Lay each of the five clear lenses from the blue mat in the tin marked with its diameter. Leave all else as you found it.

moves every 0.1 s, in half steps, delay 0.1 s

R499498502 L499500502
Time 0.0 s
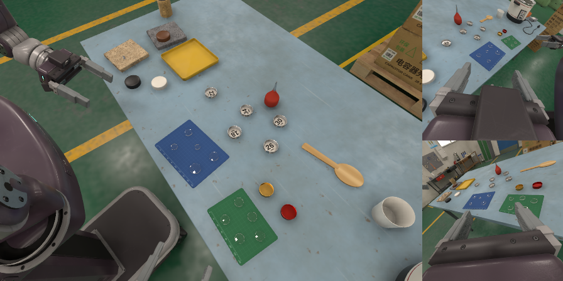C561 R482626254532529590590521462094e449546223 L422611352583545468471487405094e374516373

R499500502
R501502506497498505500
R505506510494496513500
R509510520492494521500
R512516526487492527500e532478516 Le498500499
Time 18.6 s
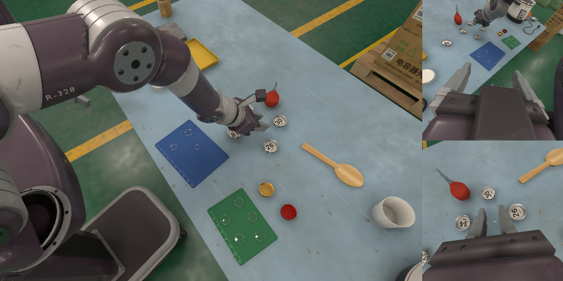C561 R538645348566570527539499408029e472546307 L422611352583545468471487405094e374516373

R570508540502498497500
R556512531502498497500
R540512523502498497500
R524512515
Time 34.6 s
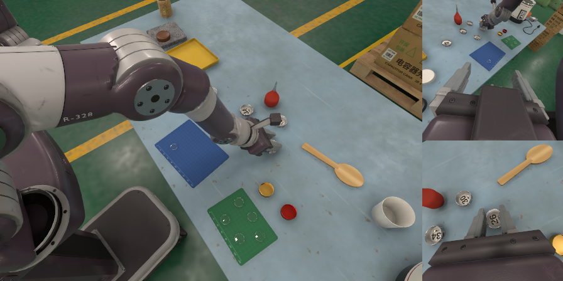C561 R542651332568570522532499405031e475549300 L422611352583545468471487405094e374516373

R452474500499496502500
R431476501499496502500
R412478503499496502500
R401484503499494502500e455464514 Le498500499
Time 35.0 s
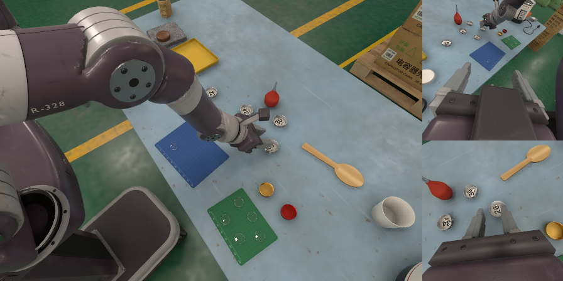C561 R527645333567571524535499406036e467541301 L422611352583545468470487405094e374516373

R397490501499494502500
R397494501500494504500
R395500501500494504500
R396502503499494502500
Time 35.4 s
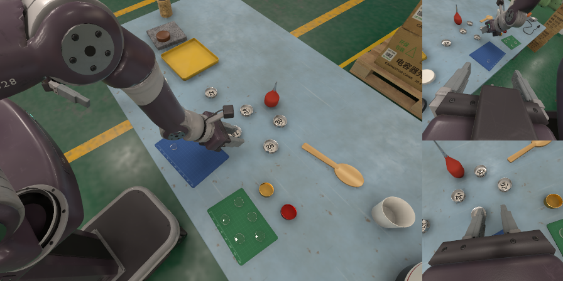C561 R508644333564572526538499408036e456535304 L422611352583545468470487405094e374516373

R396504503499494502500
R396508503500494504500
R399512502500494504500
R405518501498494503500
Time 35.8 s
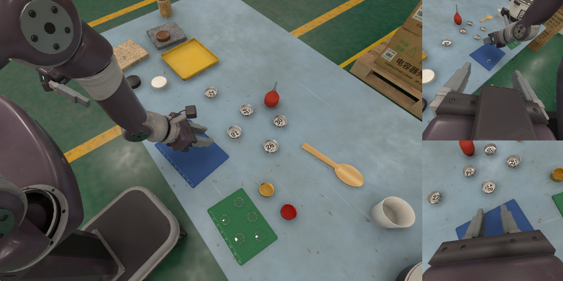C561 R486645334562573528542499409036e443535309 L422611352583545468471487405094e374516373

R413522502499494502500
R431526501501496503500
R452524500501496503500
R472522499
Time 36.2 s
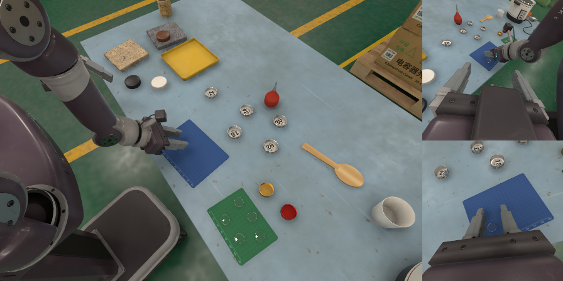C561 R469650334560574530545499411036e432539313 L422611352583545468471487405094e374516373

R487518499
R496510500
R498504499
hold
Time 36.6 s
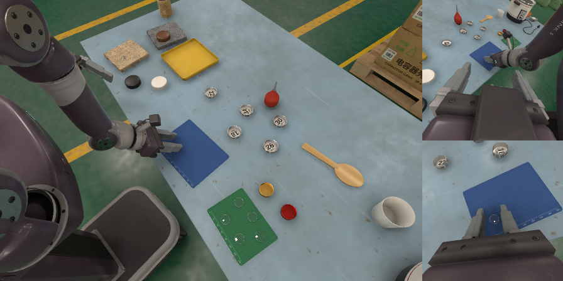C561 R466653334560574530546499411036e431541314 L422611352583545468471487405094e374516373

hold
hold
R498504499
R497512498499500502495
R497510498
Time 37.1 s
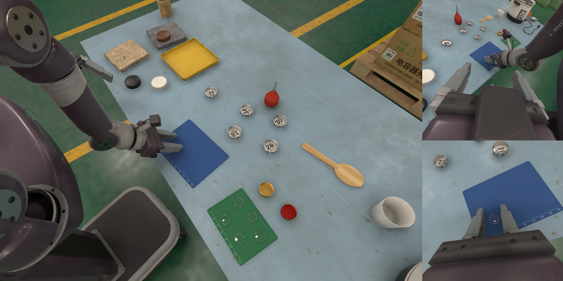C561 R466655334559575530546499411031e431543314 L422611352583545468471487405094e374516373

R498506499
hold
hold
R499500497500498500495
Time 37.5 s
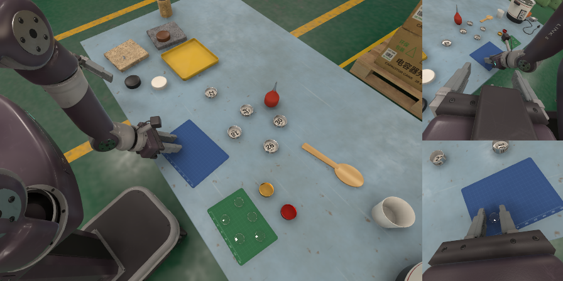C561 R466656334559575530546499411031e431543315 L422611352583545468471487405094e374516373

hold
hold
hold
R501500498500500500496
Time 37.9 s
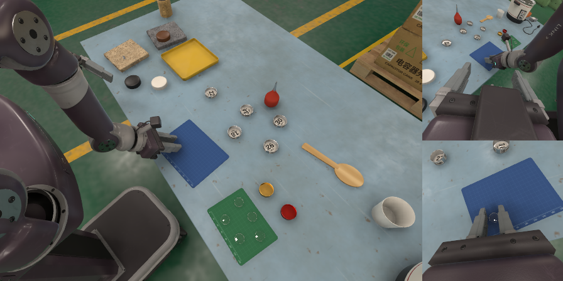C561 R466656334559575530547499412026e431543314 L422611352583545468471487405094e374516373

hold
R500500500500500500496
hold
hold
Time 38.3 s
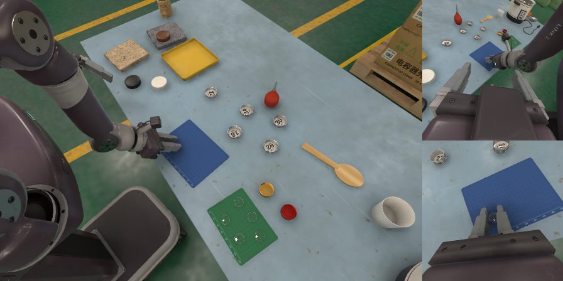C561 R466656334559575530547499412021e431543314 L422611352583545468471487405094e374516373

hold
R502492501
R504482505
R510472518501498498500
R519466533501496498500
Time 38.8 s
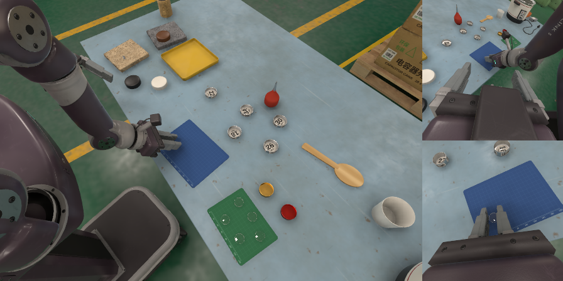C561 R467652337559574531548499412021e432540314 L422611352583545468471487405094e374516373

R529468554501496498500
R537472571504494498500
R542478579504494498500
R544482583502494497500
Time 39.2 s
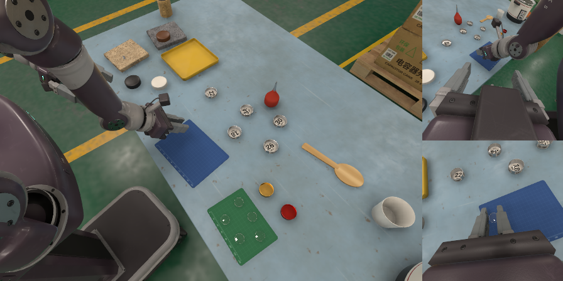C561 R476646353559573535551499414021e436537316 L422611352583545468471487405094e374516373

R543486585502492497500
R543490585502492497500
R546496584502494497500
R544500583504492498500
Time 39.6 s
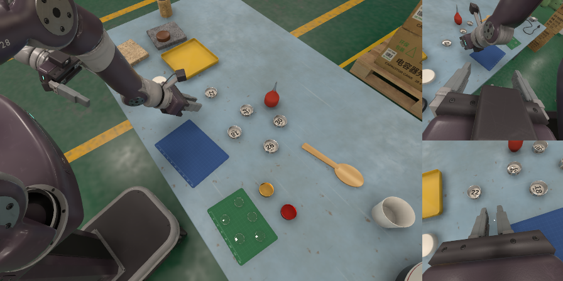C561 R486646372559571538556499417021e442540321 L422611352583545468471487405094e374516373

R539504580504492498500
R536508570504494498500
R529512559504494498500
R521512542
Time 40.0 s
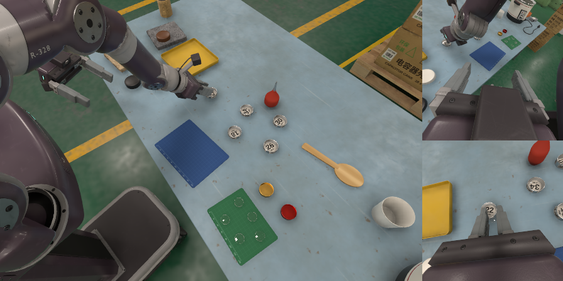C561 R494648387558570542559499419021e446548327 L422611352583545468471487405094e374516373

R511512524
R505510510501498498500
R501506503
R498504499
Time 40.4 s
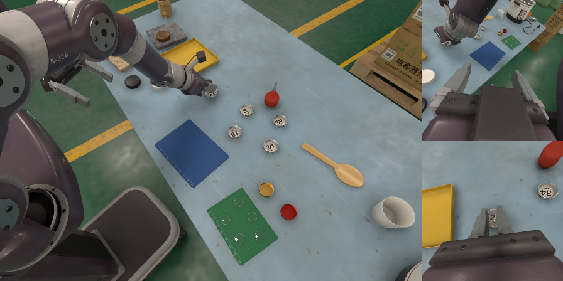C561 R495650389558570542560499420021e447552328 L422611352583545468471487405094e374516373

hold
hold
hold
R501502498
R503506499
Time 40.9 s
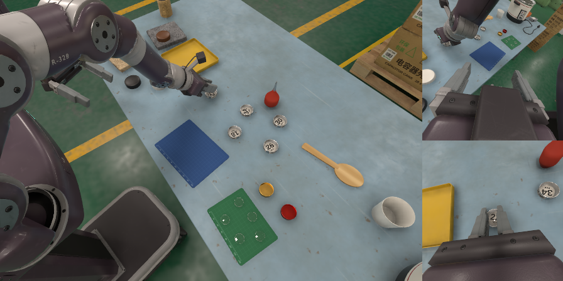C561 R495651389558569543560499420021e447553329 L422611352583545468471487405094e374516373

R503506499
R501504498502500501504
hold
R499498497500500500500
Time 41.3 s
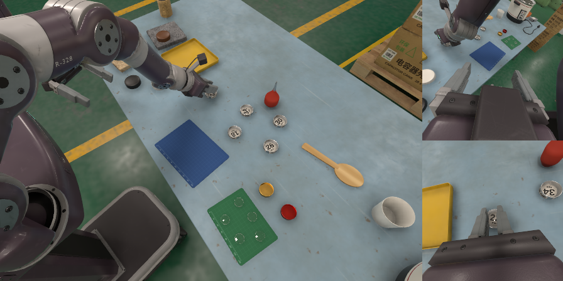C561 R495652390558569543560500420025e448554328 L422611352583545468471487405094e374516373

hold
hold
hold
hold
R499490497
